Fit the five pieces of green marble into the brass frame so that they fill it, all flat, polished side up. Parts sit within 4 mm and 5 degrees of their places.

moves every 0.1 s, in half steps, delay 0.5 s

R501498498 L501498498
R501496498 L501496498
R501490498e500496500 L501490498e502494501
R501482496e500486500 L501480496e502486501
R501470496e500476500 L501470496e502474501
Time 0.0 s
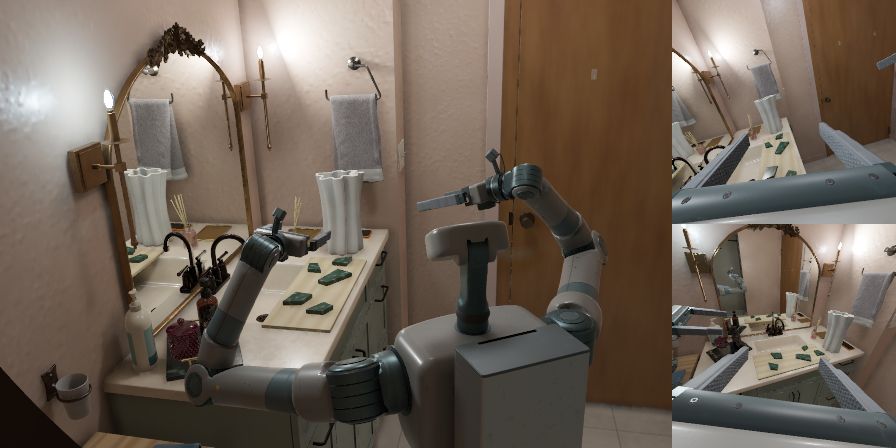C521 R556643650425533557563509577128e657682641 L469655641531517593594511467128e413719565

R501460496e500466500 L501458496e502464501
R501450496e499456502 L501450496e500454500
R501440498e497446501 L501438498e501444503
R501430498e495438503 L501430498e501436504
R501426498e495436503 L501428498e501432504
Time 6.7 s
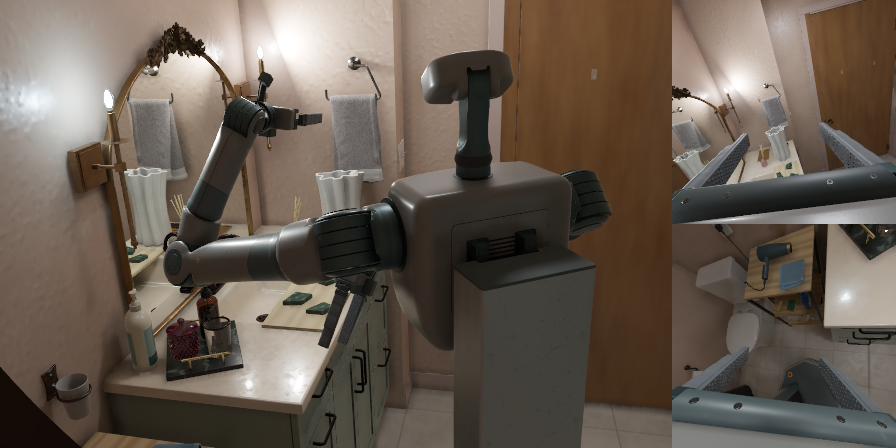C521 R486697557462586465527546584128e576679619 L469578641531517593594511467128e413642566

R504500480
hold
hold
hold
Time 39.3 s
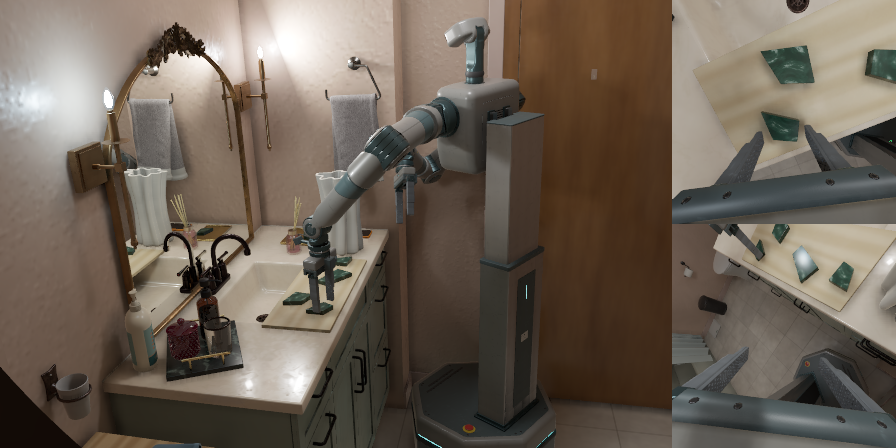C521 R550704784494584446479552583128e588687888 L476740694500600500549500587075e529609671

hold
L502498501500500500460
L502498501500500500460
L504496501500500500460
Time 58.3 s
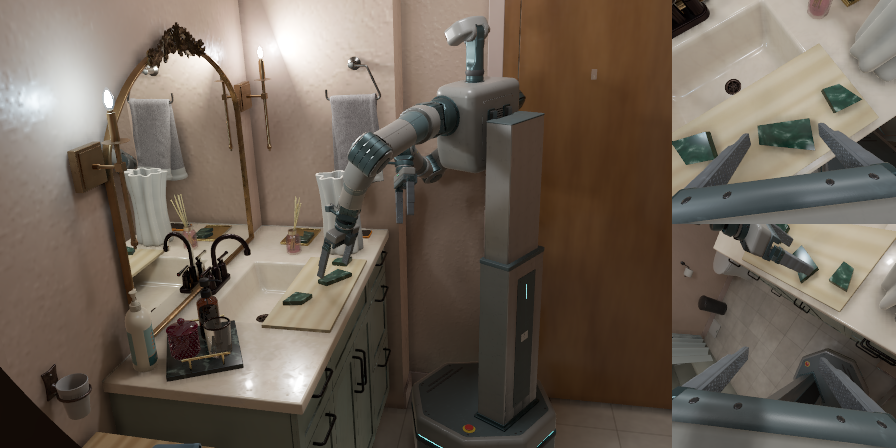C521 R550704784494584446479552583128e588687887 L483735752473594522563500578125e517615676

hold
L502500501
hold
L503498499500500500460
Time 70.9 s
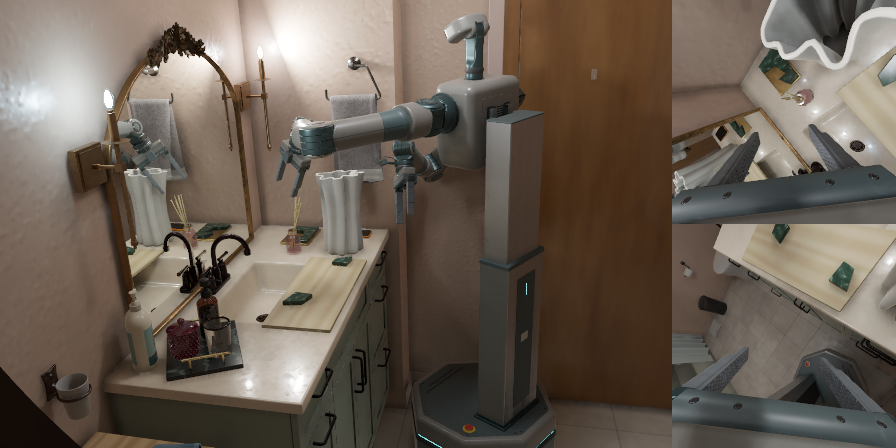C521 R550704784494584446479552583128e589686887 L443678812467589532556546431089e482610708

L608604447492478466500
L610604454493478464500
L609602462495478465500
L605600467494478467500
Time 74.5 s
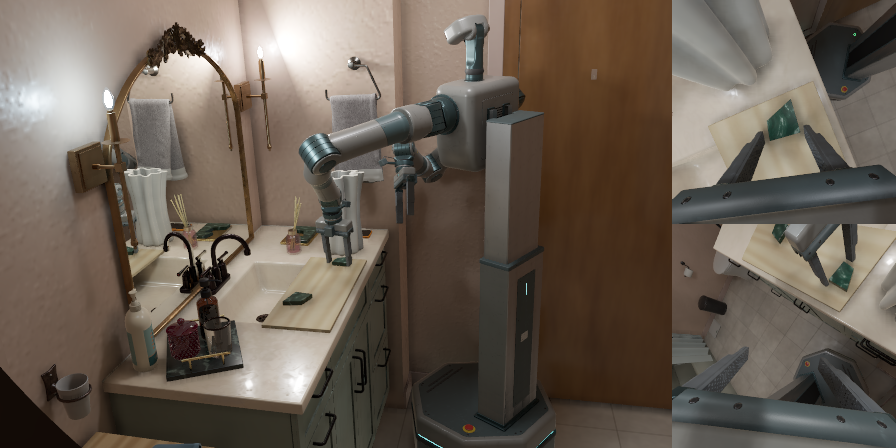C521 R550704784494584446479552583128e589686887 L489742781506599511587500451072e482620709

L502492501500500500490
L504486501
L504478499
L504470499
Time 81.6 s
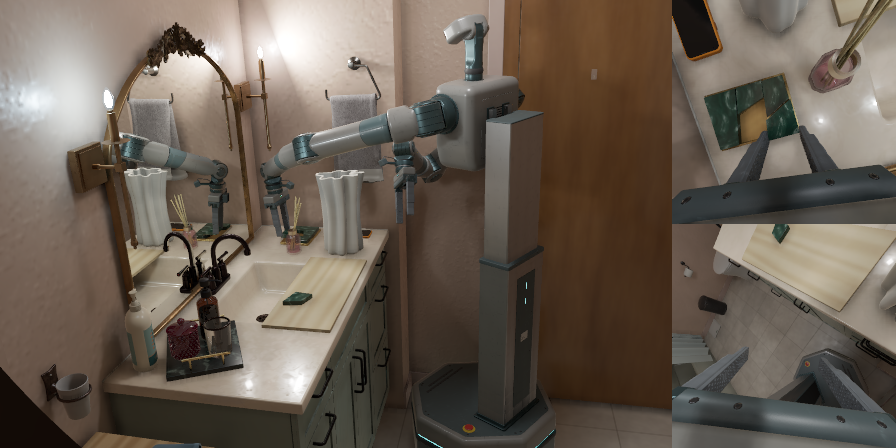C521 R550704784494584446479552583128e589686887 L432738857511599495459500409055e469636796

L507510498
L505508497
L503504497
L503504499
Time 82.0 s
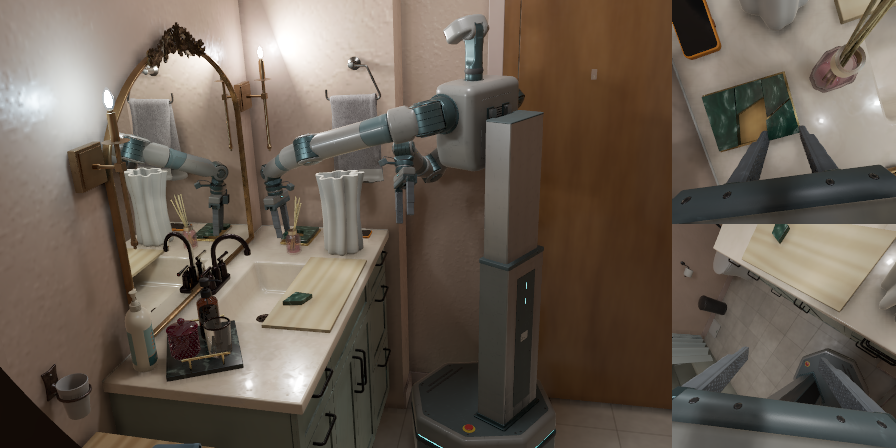C521 R550704784494584446479552583128e589686887 L432741858511599495459500409055e469637797

L503504499500500500510
L504502499500500500506
hold
hold
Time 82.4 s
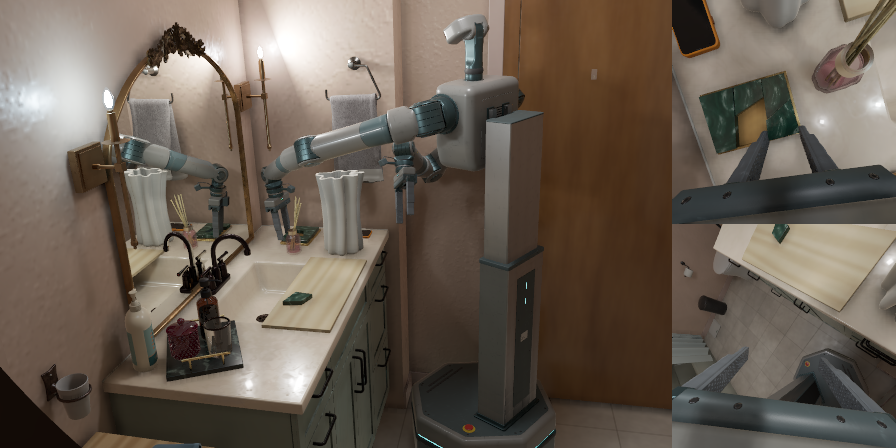C521 R550704784494584446479552583128e589686887 L433743858511599495460500408055e470639797

hold
hold
L503492499
L503484499
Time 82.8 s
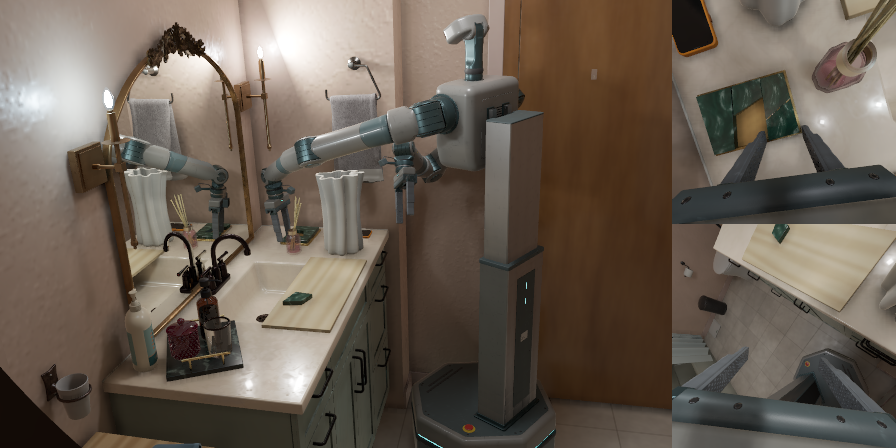C521 R550704784494584446479552583128e589686887 L433744857511599495460500409061e470639798

L502472501
L503462499
L500446494501498503500e486462479
L495430484504498506500
L481412460508494513500
L472404438512490521500
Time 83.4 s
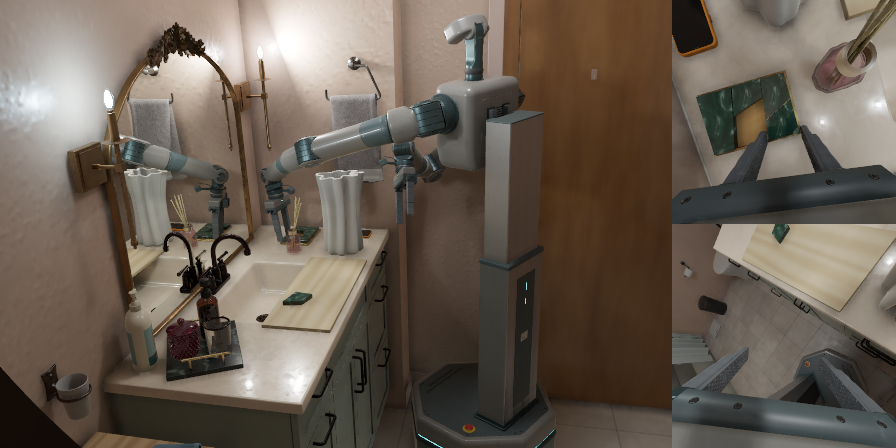C521 R550704784494584446479552583128e589686887 L433743857511599495460500409061e470639798

L463404414517484531500
L460412398519480533500
L462422391520476536500
L466432386520474536500
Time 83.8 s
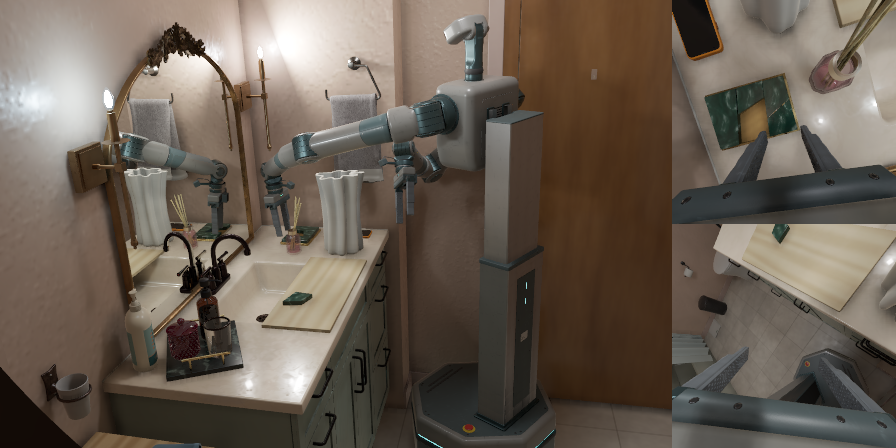C521 R550704784494584446479552583128e589686887 L432737857510599496460500408061e468634794

L472442381517472537500
L475448376517470537500
L483454372516468535500
L489458368517466533500
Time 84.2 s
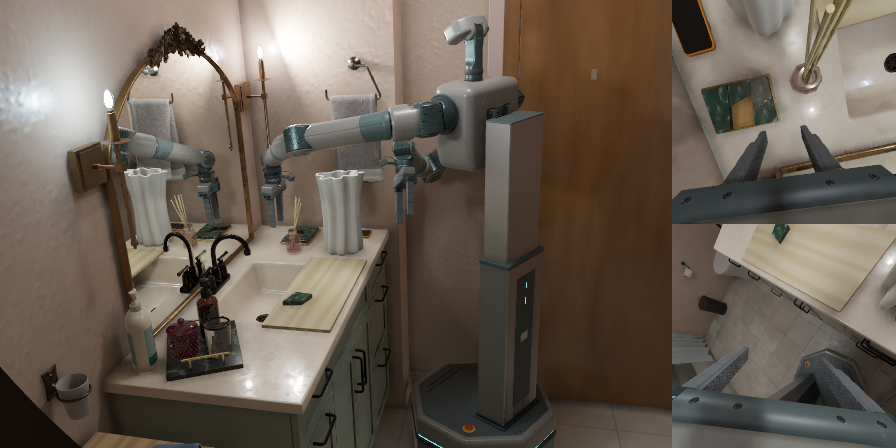C521 R550704784494584446479552583128e589686887 L426722846496600504466502406061e463622772

L496464364515464530500
L502470360514462528500
L511474356512460523500
L518480354511458518504
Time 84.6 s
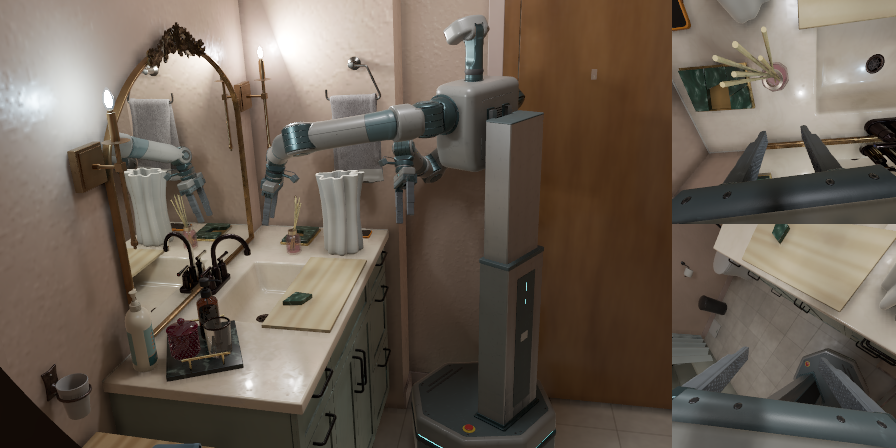C521 R550704784494584446479552583128e589686887 L420712825472595512482507402061e467616739

L525484354511458512500
L531492354510458508500
L537496356508458502500
L543502356508458496505
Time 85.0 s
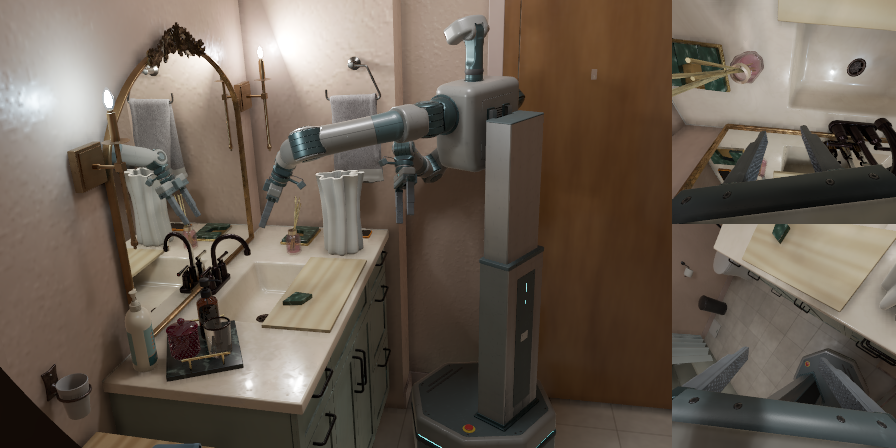C521 R550704784494584446479552583128e589686887 L419707803455588512499514401061e476616718

L549508358508458490500
Re500498500 L554514360507458485500e574494427
L558520361507458479500
L561526366506458475503
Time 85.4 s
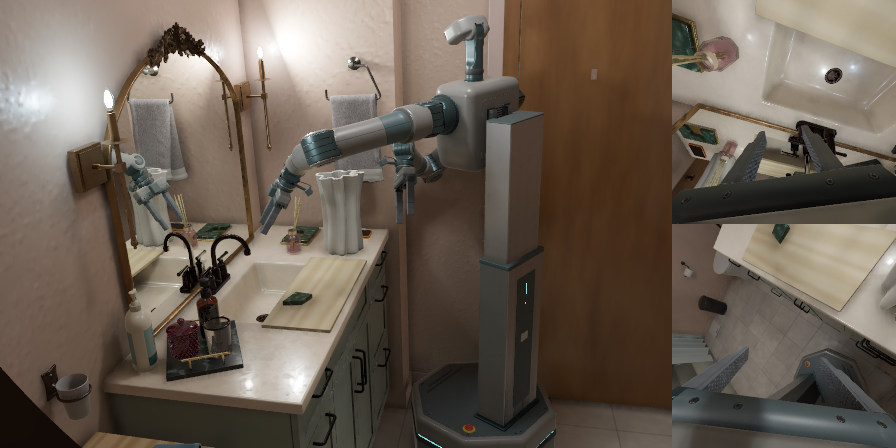C521 R550704784494584446479552583128e589686887 L422705784447585507518519404065e484615705

L563534371508460469500
L563538378509464467500e558494458
L561542383509466465500e552496464
L561546390512468464500e543498470
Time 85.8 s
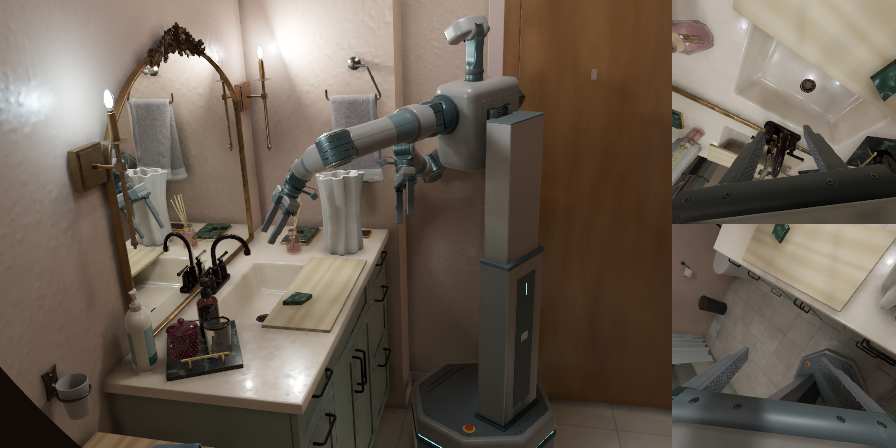C521 R550704784494584446479552583128e589686887 L428706761449586499540522411070e496613692

L562554394512468462500e532496479
L560562400512470462500e521498488
L554566412513474466500e508504496
L545566426512478470500
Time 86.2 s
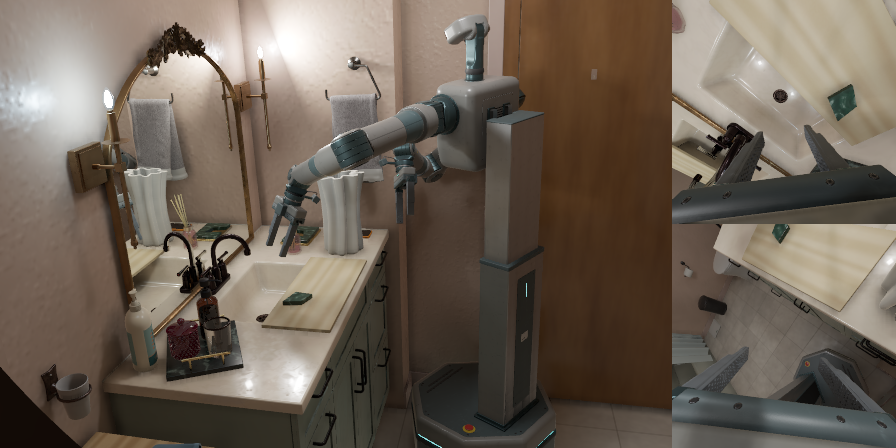C521 R550704784494584446479552583128e589686887 L437711741464593493561518423073e507612683

L532560447509484480500
L522552465504490487500
L514538482502494492500
L509524492
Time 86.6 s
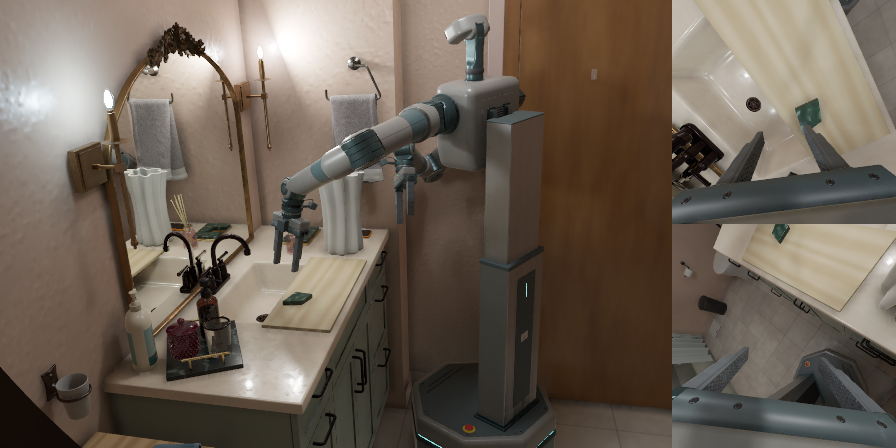C521 R550704784494584446479552583128e589686887 L447720724484599495576509436073e513611679

L506512496
L504504499
hold
hold
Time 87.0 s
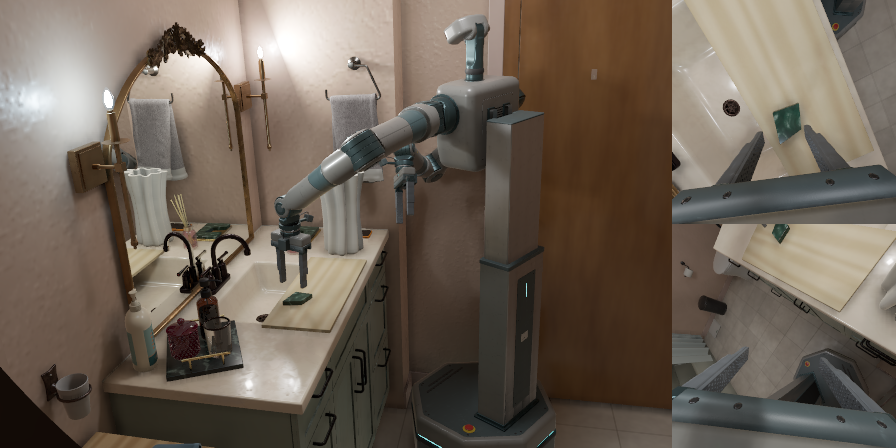C521 R550704784494584446479552583128e589686887 L452730714498600499583501444073e513612679

hold
hold
hold
L502498501
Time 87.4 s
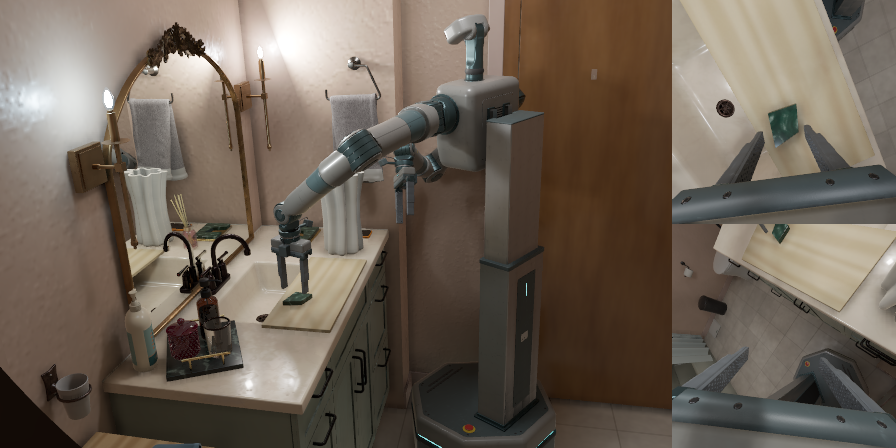C521 R550704784494584446479552583128e589686887 L453733713500600500584500445073e511612680

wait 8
L506508502
L506520500
L506530500
L504532499
L504526501
L504520501
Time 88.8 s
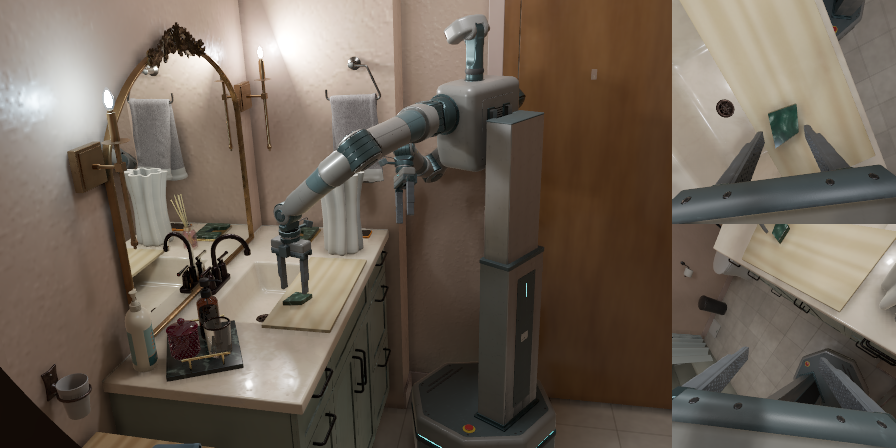C521 R550704784494584446479552583128e589686887 L453734713500600500584500445073e511612680

L504512501
Le484496510
hold
hold
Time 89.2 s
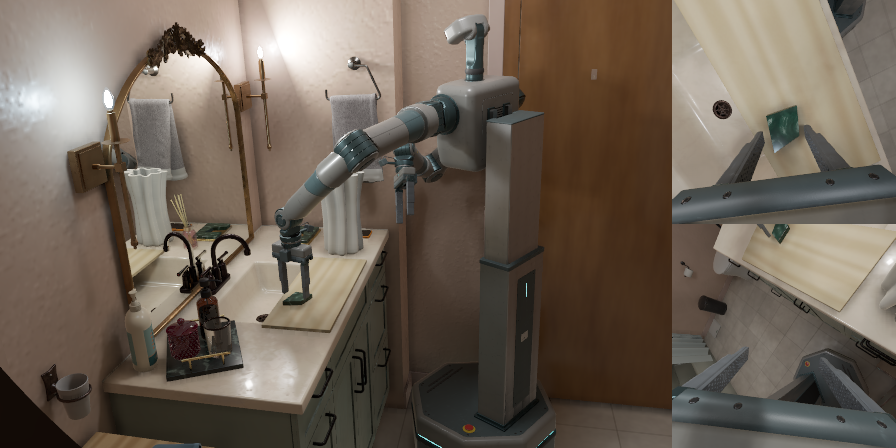C521 R550704784494584446479552583128e589686887 L453739713500600500584500445073e508613682

hold
L502498501500500500460
L502498501500500500460
L502498501500500500460
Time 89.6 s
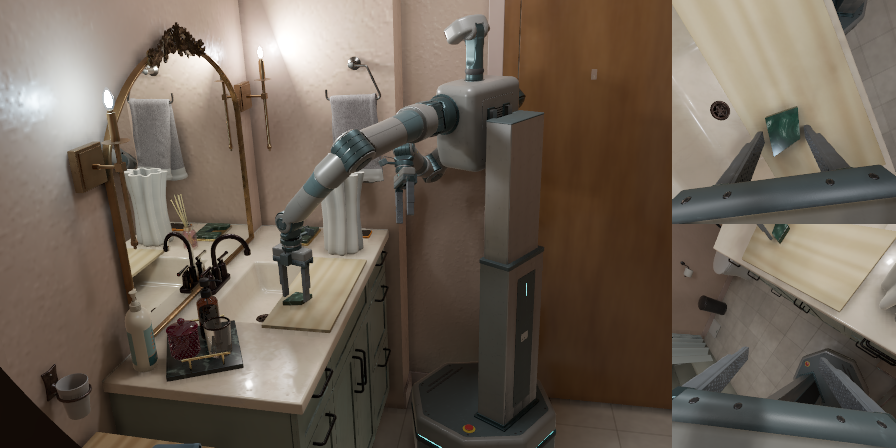C521 R550704784494584446479552583128e589686887 L453741713500600500584500445073e506613683

L502498501502500501490
L504498501502500501490
L504494501500500500490
L504488501
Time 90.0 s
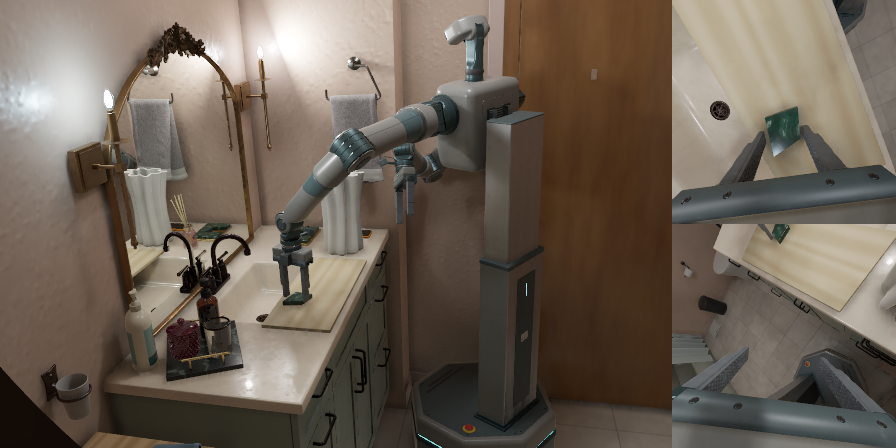C521 R550704784494584446479552583128e589686887 L453741713500600500584500445056e506612684

L503476499
L503466499
L504464499
L504468501
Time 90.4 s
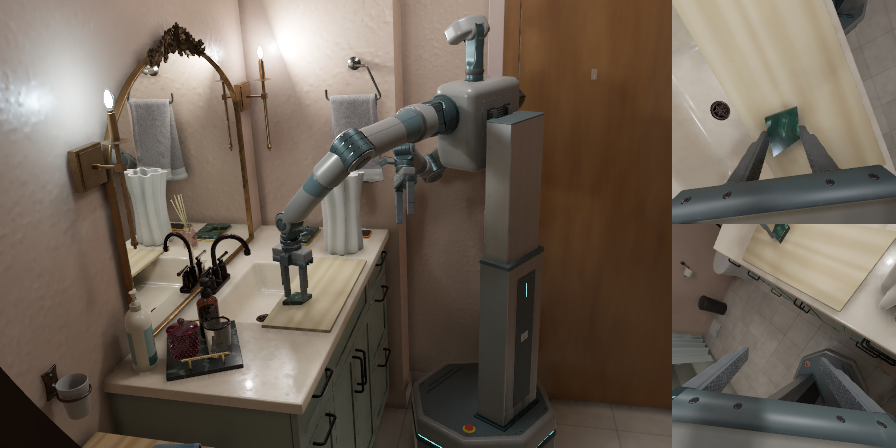C521 R550704784494584446479552583128e589686887 L453741713500600500584500445056e506612684

L504478501
hold
hold
hold
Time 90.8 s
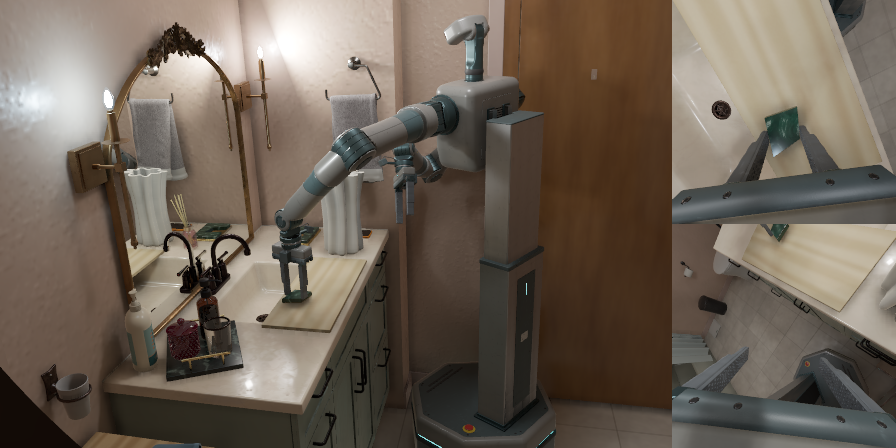C521 R550704784494584446479552583128e589686887 L453737713500600500584500445056e508611682

hold
L504482501
L503468503500498500500
L498442512500494500500
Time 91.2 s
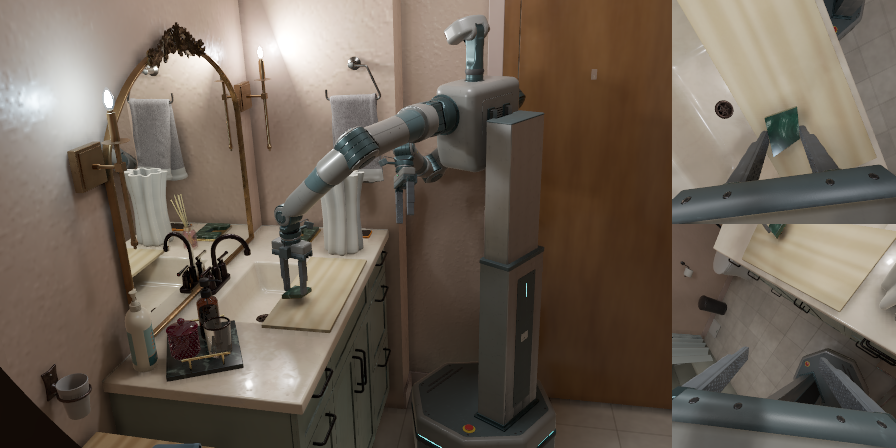C521 R550704784494584446479552583128e589686887 L453735713500600500584500445056e509611682

L492424525502490501500
L481406544502482501500e511496493
L471396562500472500500e497498503
L460398584500464500500e479504514
L454404596500458500500e457508530
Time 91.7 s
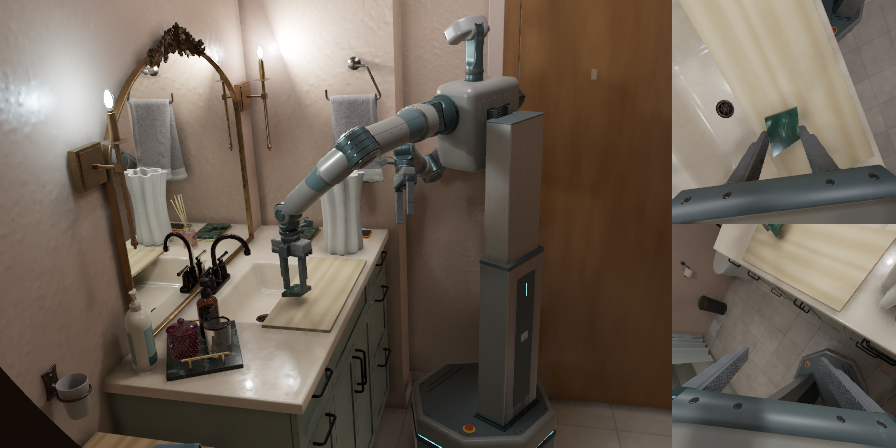C521 R550704784494584446479552583128e589686887 L453731713500600500584500446056e511610680

L450416608500454500500e445512539
L451426612500450500500
L450438614499450502500
L451446617499450502500
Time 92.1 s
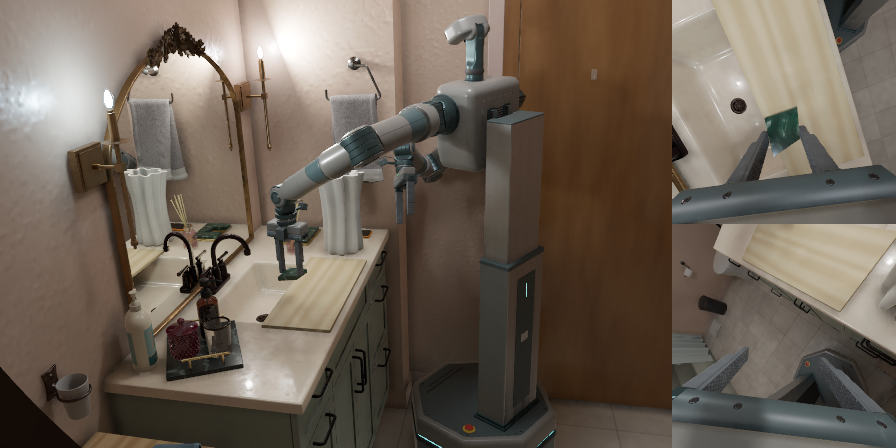C521 R550704784494584446479552583128e589686887 L450719720500600500589500455056e512609679

L453454617499450502500
L455458618500448500500
L457464619502448501500
L457470619502448501500
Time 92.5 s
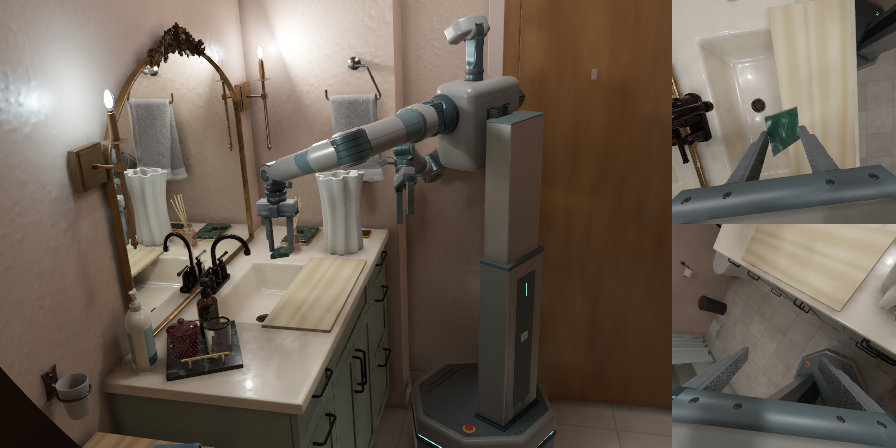C521 R550704784494584446479552583128e589686887 L442706736500600500598500478056e505610684

L460476622502450501500
L462480622499450502500
L465484625499450502500e432504600
L468488629499450502500e437504603
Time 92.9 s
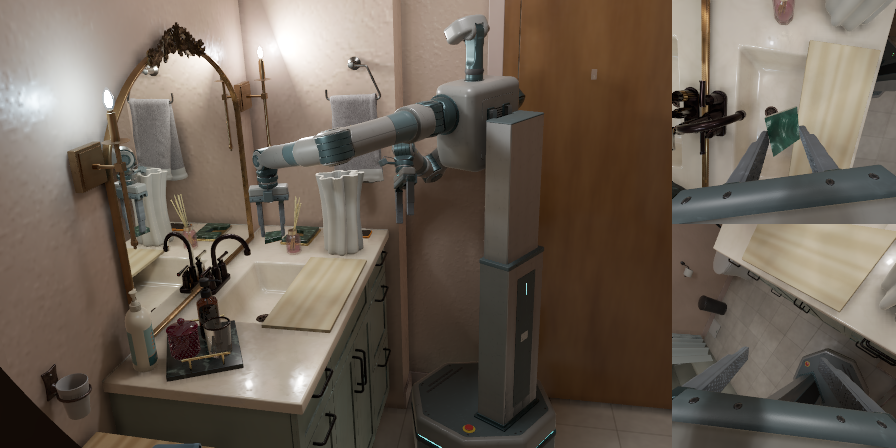C521 R550704784494584446479552583128e589686887 L434699754500600499600500506056e494612694

L474494632500450500500e438502612
L479498634500450500500e444504614
L484504638499450502500
L490510640501450503500
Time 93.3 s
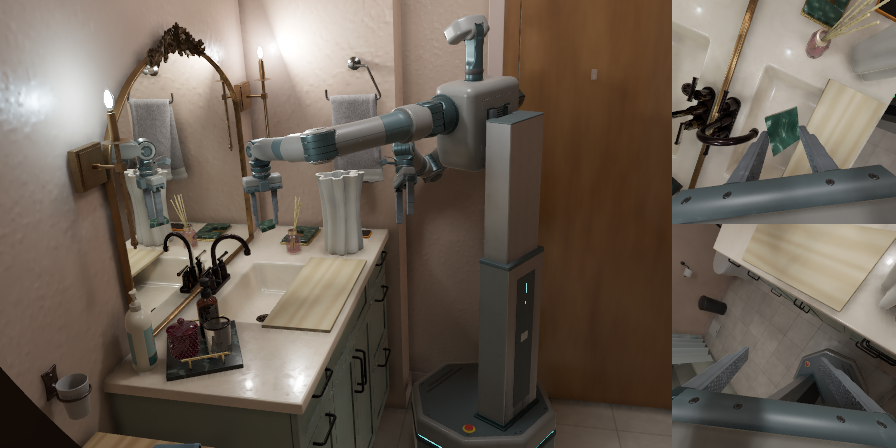C521 R550704784494584446479552583128e589686887 L426696776500600500593500536056e480613711

L500516643501454503500
L508522644501456503500
L517530640500460500500
L524534638500464500500
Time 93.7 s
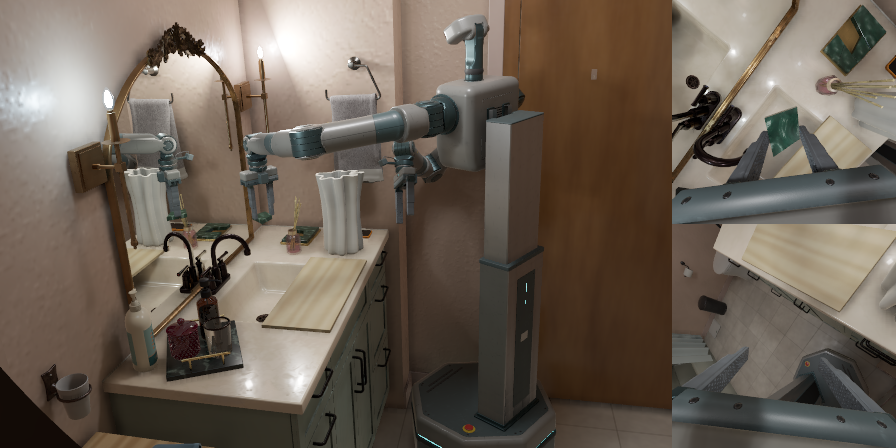C521 R550704784494584446479552583128e589686887 L422696794501600499582500557056e473614724

L534542633500470500500
L542546629501474503500
L551552622501480503500e494526608
L558556618501484503500
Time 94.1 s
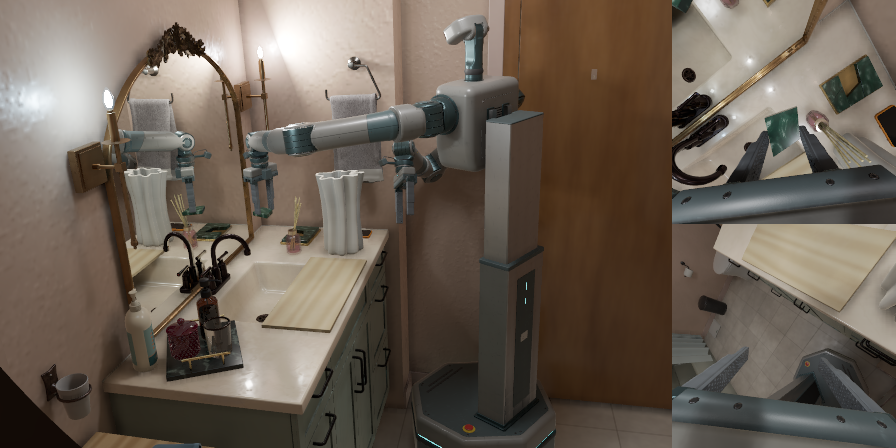C521 R550704784494584446479552583128e589686887 L421699816500600499565500576056e466615742

L563564611502488501500
L566568606500492500500
L568576596
L566582587
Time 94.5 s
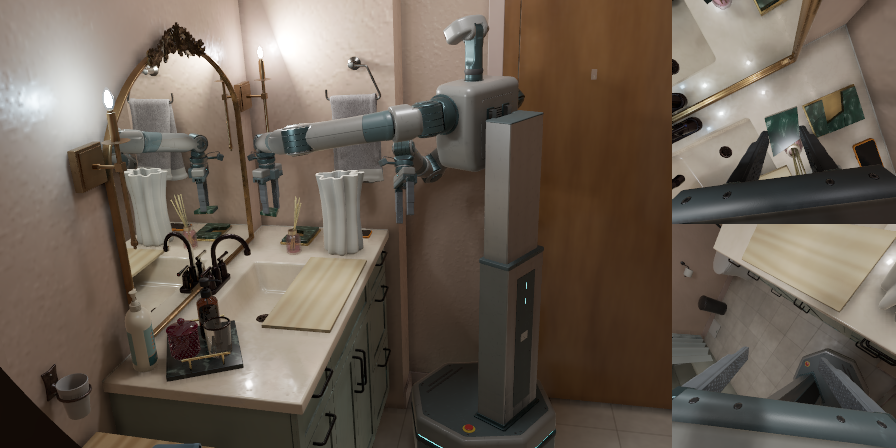C521 R550704784494584446479552583128e589686887 L426706837500600499551501586056e463619761

L560584572
L551582557
L536570539
L522556522
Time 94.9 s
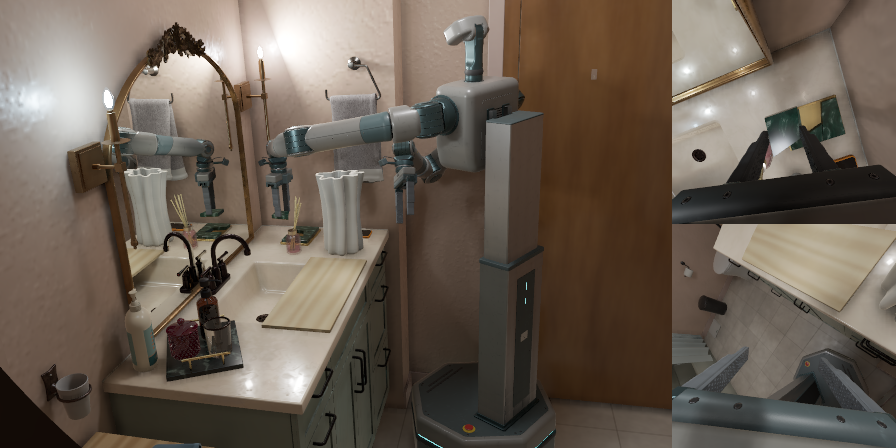C521 R550704784494584446479552583128e588687887 L435717854500600499546501589056e463624776

L513536511
L508522502
L506510502
hold
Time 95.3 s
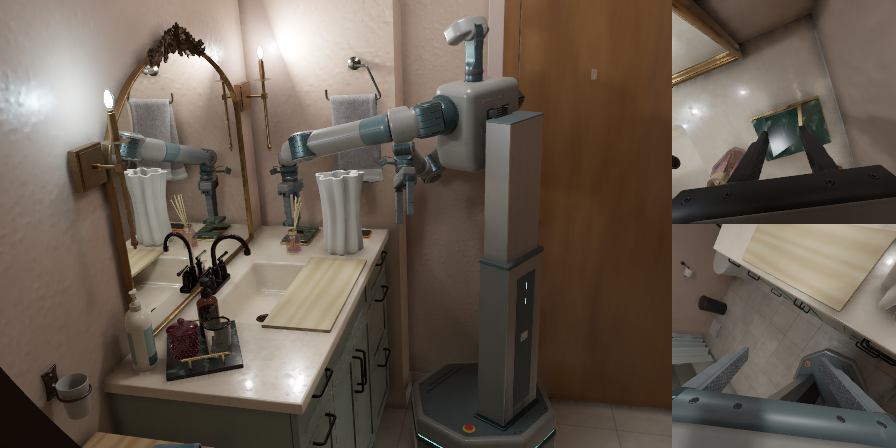C521 R550704784494584446479552583128e588687887 L444730866500600499545501589056e466632789

hold
hold
hold
hold
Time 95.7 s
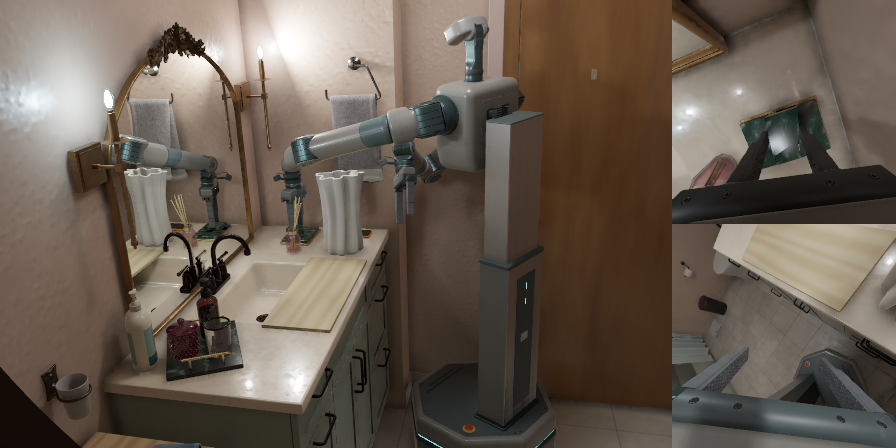C521 R550704784494584446479552583128e588687887 L445737868500600499545501589056e468637792

hold
L503496497
hold
hold
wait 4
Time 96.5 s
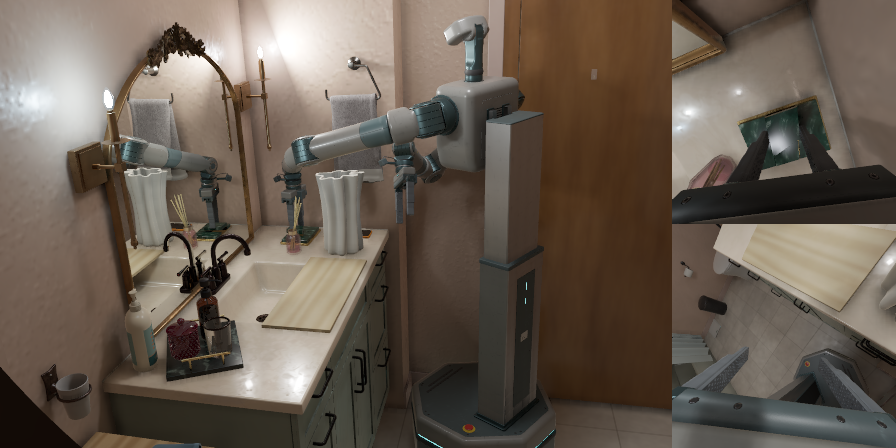C521 R550704784494584446479552583128e588687887 L445737868500600499545501589056e468637793

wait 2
L502494501502502501500
L502498501
L503502499
L503508499
L504510499
L506510500
L507510498501502503500
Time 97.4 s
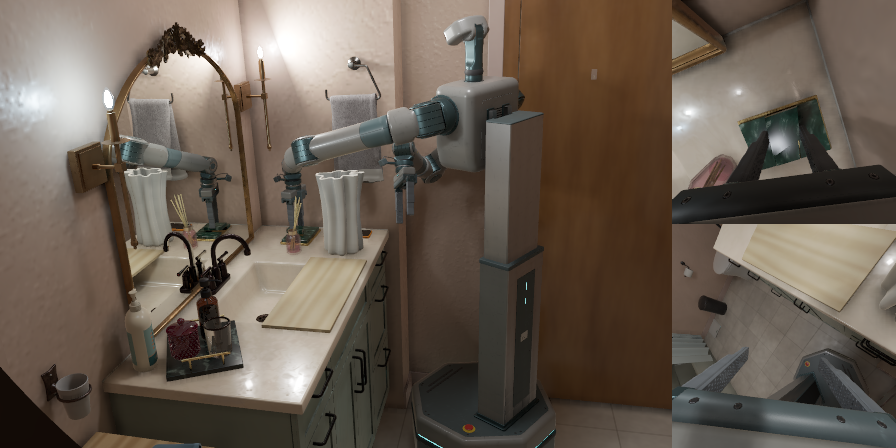C521 R550704784494584446479552583128e588687887 L445737868500600500546500589056e468637792

L507510498
L505510497
L504506499500500500500
L503502499
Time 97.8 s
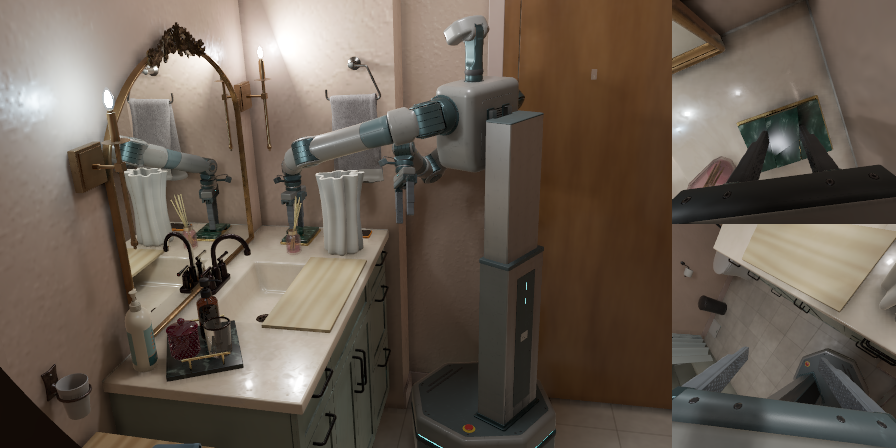C521 R550704784494584446479552583128e588687887 L445739868500600500546500589056e468638792

hold
L503500499500500500510
L503498499500500500505
hold
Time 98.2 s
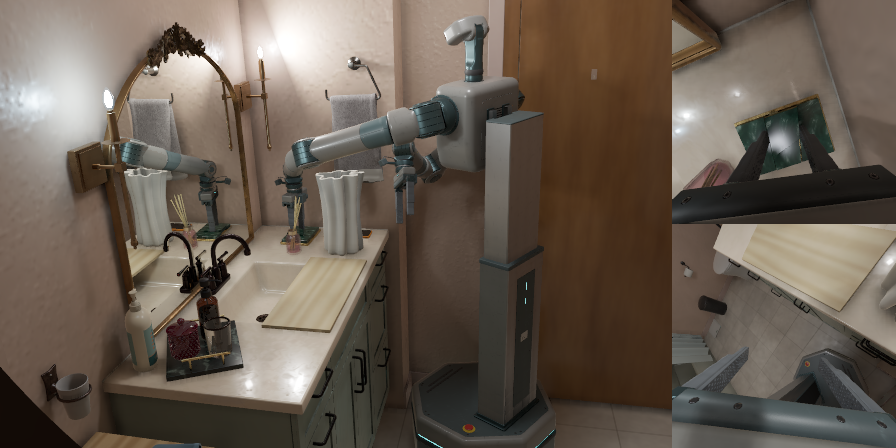C521 R550704784494584446479552583128e588687887 L446741867499600501547500588056e468639792

hold
hold
hold
L504492499
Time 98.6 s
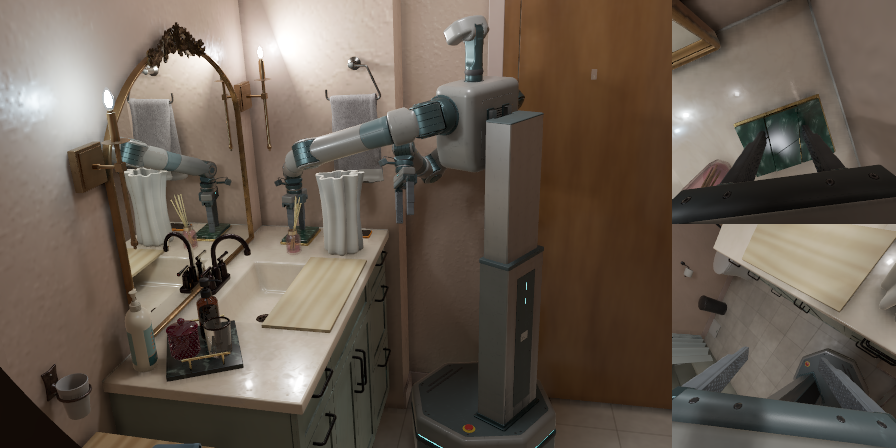C521 R550704784494584446479552583128e588687887 L446742867500600500547500588064e469640792

L504486499
L503476499
L503468499
L498452493501500503500
L494436485504500506500
L485412468508502509500
